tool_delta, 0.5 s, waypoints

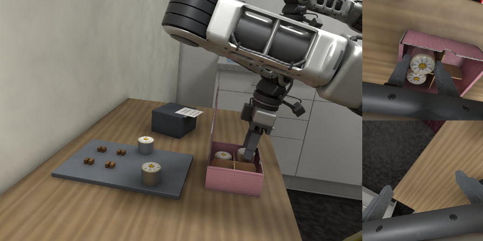R 327 132 899, 0 100 0, -75 0 -66, 110. L 192 310 659, -17 98 2, -16 0 -99, 43. Base. Camera 374, 3 35 94, 100 -7 0

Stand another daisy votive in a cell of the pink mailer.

R500500500 L504499520500500500498 B500500500
